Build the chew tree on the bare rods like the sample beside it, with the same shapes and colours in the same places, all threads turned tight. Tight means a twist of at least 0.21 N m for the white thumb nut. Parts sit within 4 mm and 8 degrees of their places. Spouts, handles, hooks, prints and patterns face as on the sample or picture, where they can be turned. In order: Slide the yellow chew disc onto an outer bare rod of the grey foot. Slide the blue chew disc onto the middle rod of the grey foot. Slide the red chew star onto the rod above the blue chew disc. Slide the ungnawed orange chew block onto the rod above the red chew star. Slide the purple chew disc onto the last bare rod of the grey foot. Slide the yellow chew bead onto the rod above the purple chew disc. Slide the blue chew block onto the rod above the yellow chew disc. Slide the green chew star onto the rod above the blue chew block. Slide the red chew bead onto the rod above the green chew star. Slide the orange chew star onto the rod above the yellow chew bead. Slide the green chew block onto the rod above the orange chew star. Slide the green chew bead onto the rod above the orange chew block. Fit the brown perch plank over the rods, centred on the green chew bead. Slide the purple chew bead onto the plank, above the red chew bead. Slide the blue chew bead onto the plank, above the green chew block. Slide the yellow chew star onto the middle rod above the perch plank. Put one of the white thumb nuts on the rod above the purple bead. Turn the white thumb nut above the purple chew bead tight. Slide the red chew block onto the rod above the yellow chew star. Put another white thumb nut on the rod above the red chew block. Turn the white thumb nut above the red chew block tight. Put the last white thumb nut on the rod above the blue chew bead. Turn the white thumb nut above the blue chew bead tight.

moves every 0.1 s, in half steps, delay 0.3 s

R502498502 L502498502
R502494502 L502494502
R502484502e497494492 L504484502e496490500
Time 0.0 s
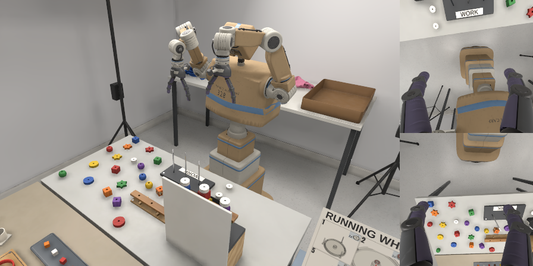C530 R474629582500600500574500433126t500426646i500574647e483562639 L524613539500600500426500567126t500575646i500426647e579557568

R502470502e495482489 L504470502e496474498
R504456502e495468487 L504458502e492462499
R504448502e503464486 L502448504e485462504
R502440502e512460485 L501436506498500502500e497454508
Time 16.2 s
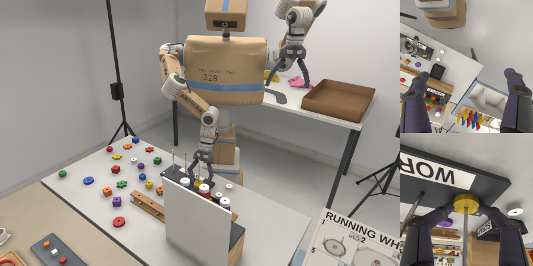C530 R502698493484590459593501464039t500471646i500527646e474601535 L584585502499600497599500489126t500575646i500426647e611520555

R498494502t500501500i500499500
Rt500498500i500502500
R498490504t500496500i500504500
R498482504t500491500i500509500
R498470502
R498452502t500496500
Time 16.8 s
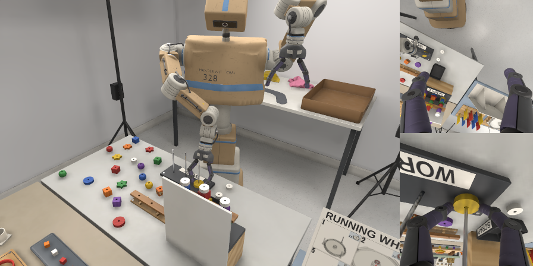C530 R502698493484590459593500464045t500469646i500530647e473601535 L584585502499600497599500489126t500575646i500426647e611520555

R498432504t500499500i500502500
R498408502
R496392502500502500500e487428493
R492382499500504500500e490404497 Le501500492
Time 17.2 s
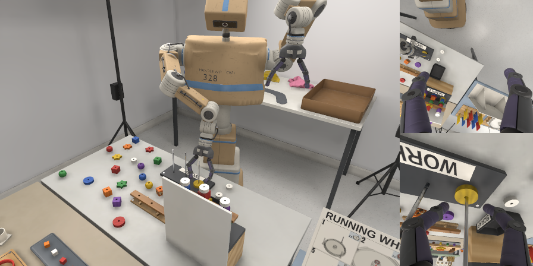C530 R502691493484590459593500464059t500462646i500537647e472597534 L584585502499600497599500489126t500575646i500426647e611520555

R490382499e497384506
R482382498500504500500e497382514
R476386499502504500500e489388523
R464388494502506500500e479400528
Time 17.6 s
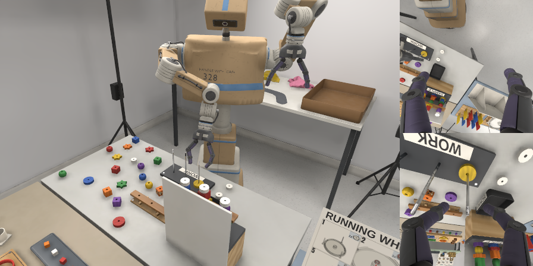C530 R501666492484590459593500463059t500462646i500537647e468576533 L584586502500600497599500489126t500575646i500426647e612520555

R451398491e467414531
R427428486500506500500e445444522
R408464480500506500500e430476513
R398510479500508500500e429508502
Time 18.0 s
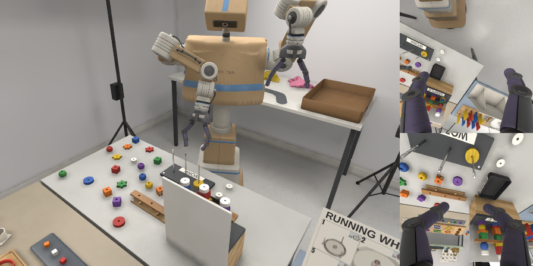C530 R494644491482590460592500460059t500462646i500537647e464555538 L585585502499600497599500489126t500575646i500426647e611520555

R402544479500508500500
R405560484500506500500
R407560488500506500500
R402558493500508502500e428560500
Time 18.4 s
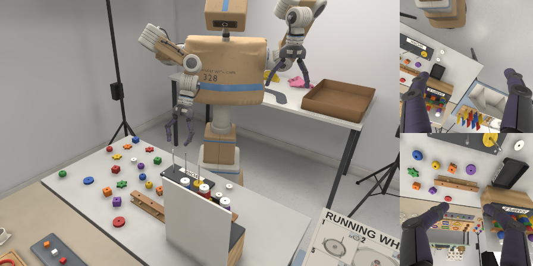C530 R477643487481590461590500456059t500462646i500537647e453552540 L584586502499600497599500489126t500575646i500426647e612520555

R398556497500508502500e421570505
R397550503500508500500
R394544511498508500500
R393536521498508500500
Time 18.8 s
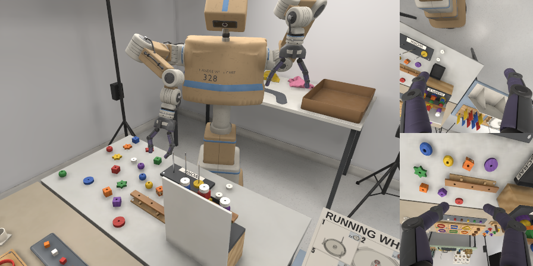C530 R458655485479590462587500451059t500462646i500537647e439562540 L584585502499600497599500489126t500575646i500426647e612520555

R393530527500506500500e423536544
R392526529500506500500e424538550
R392528529500506500500e430540555
R393530527498506500500
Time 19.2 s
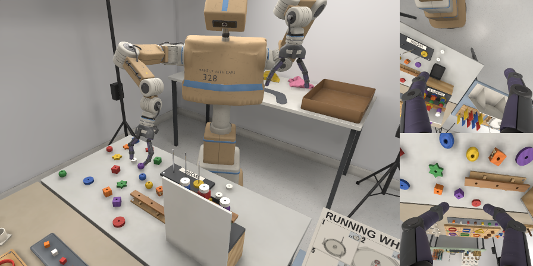C530 R433665488477590463584500446059t500462646i500537647e419573548 L584585502500600497599500489126t500575646i500426647e612520555

R395532525498506502500
R394534527
R397534525500504500500
R397534525e471534543
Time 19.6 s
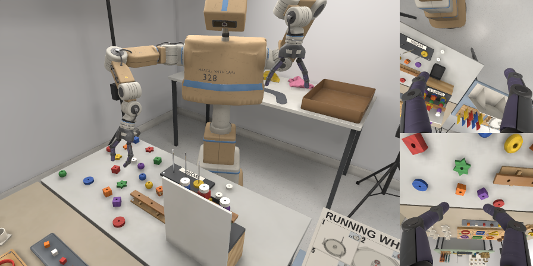C530 R413671492476590464582500443059t500462646i500537647e408578557 L584585502500600497599500489126t500575646i500426647e612520555

R399538525500502500500e478538534
R401546523500502502500
R411552521498502502500
R434552517
